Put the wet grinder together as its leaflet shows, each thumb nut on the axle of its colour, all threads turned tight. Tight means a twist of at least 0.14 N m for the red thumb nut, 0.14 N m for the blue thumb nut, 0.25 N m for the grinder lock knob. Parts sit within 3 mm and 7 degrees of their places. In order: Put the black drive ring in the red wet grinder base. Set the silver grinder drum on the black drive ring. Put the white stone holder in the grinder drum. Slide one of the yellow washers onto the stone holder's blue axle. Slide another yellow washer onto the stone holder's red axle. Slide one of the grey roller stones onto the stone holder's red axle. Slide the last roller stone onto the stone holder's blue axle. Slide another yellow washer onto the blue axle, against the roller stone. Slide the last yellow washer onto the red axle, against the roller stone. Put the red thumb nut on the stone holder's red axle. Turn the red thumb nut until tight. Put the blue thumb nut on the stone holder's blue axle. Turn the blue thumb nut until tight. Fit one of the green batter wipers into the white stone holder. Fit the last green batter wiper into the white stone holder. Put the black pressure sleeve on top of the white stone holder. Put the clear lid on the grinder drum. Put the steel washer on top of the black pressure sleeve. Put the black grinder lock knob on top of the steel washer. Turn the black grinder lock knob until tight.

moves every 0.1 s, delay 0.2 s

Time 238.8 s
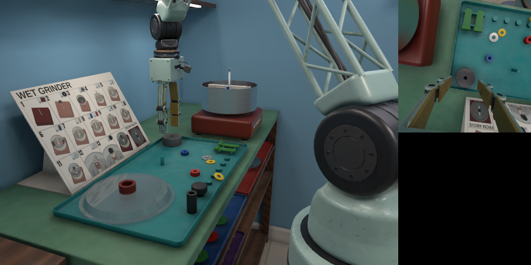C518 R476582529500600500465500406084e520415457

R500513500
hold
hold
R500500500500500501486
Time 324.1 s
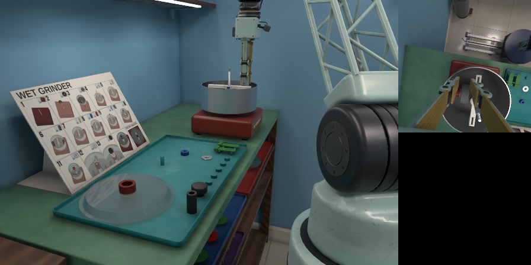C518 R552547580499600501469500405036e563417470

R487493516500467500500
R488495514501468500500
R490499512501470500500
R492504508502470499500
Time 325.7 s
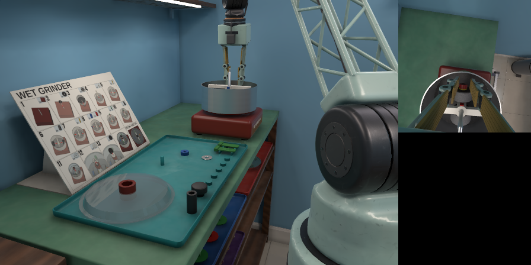C518 R542552592503600508593500463036e556424477

hold
R500499499504499502503
R500499498507497505500
R500498496508497506500
R500499498508497505500
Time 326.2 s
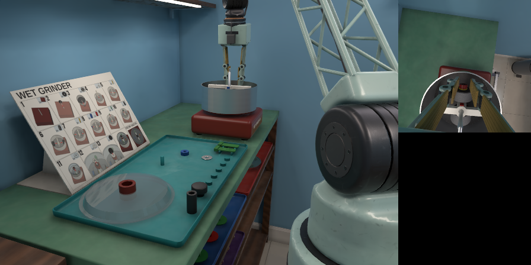C518 R542553592503600509593501463036e556423476

hold
R501499499502499502500
R499508499501500505500
R500514498502500509500
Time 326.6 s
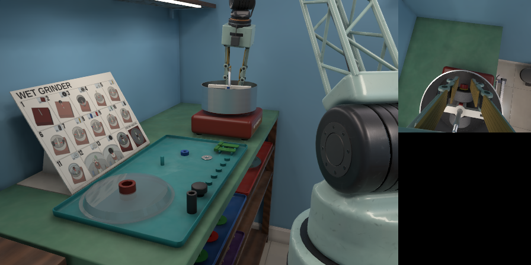C518 R542552591496598519594510468039e559417470

R501517499503500511500
R500515499503500510481
R500509499503500506500
hold
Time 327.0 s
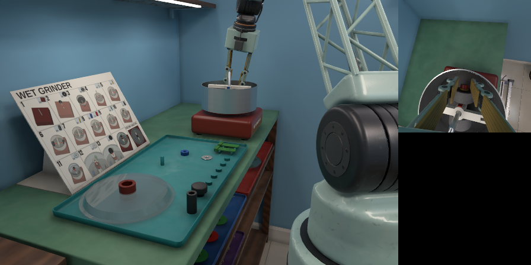C518 R542557590487597522593520468039e562417470

R500500500500500501500
hold
R500499500
R499499500500500499500
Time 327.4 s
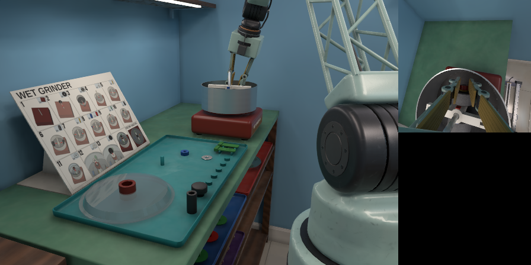C518 R542559590482595525591526468027e565416470

R498499500497501492490
R497499500494501485500
R496499500493502480500
R497499500493503478500
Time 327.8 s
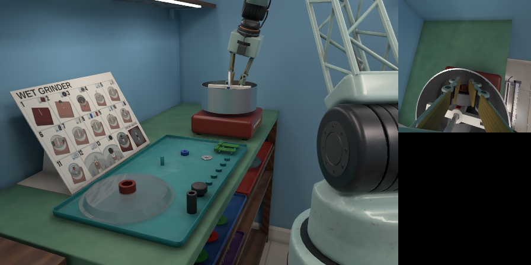C518 R542559590485596523592522468026e563417470

R497500500494502478500
R497500501493502479500
R497500501494502481500
R497500500495502483500
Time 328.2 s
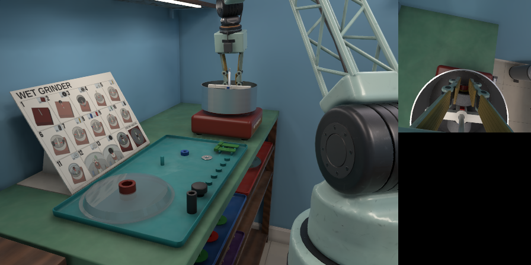C518 R541559591512598512593493465026e551424476

R498500500497501488500
R498500500498501492500
R499500500499501496500
hold
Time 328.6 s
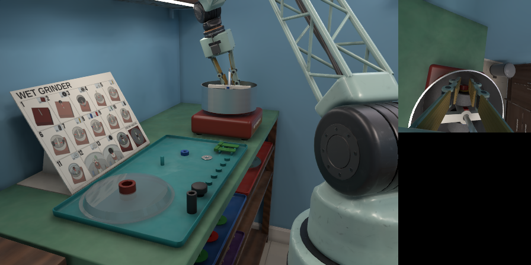C518 R540559591534594504589469465026e540433483

hold
R500500499500501500510
R500500499500501500509
hold
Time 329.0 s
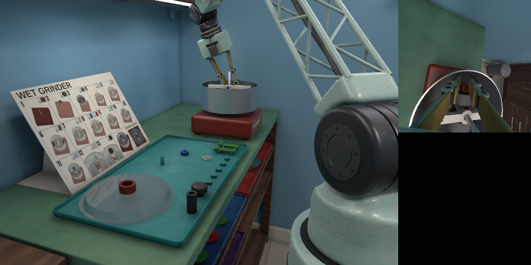C518 R540559591537593503587466465026e538434484

hold
hold
hold
R501500500503500507500
R502500499505500514500
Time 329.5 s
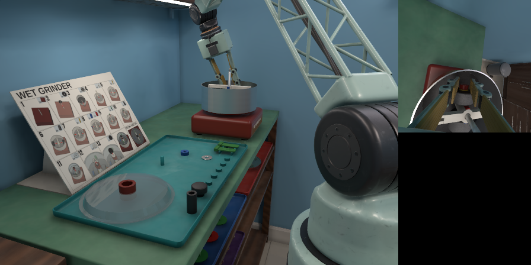C518 R540559591537593503587466465035e538434484

R506497498508500521500
R503499498509499525500
R506498497510499526500
R505498498510500527500
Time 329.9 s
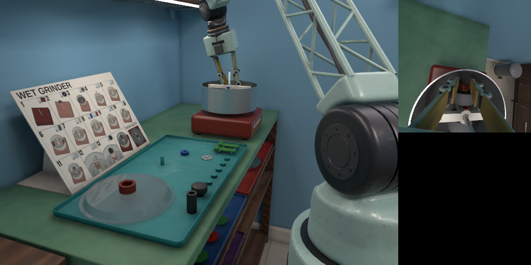C518 R540560591523597509591482463035e546427479

R505498499509500525500
R505498500507500521484
R503499500504500513500
hold
